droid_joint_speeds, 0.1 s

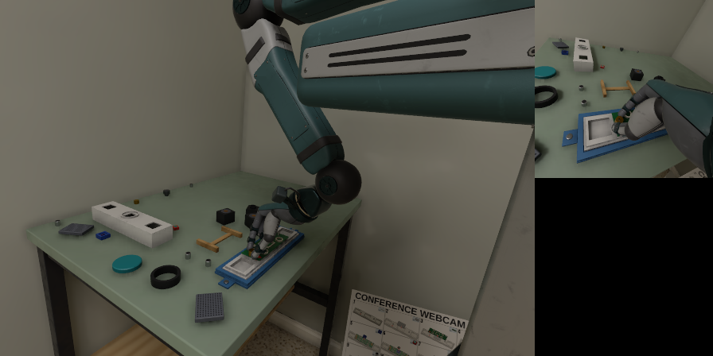R joints -16 86 136 -86 38, 323 110 837, 11 41 -90, 97 -23 1, 6, tips 14 31 124, 16 60 125, 7 44 69. Torso joints 837. Base. Camera -107 387 1133, 79 -55 -26, -55 -83 8

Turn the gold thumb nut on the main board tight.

[-0.21, -0.43, 0.05, 0.71, -1.94, 0.93, 0.000, 0.000, 0.000, 0.000, 0.000, 0.000, 0.000, 0.000, 0.000, 0.000, 0.000, 0.000, 0.00]
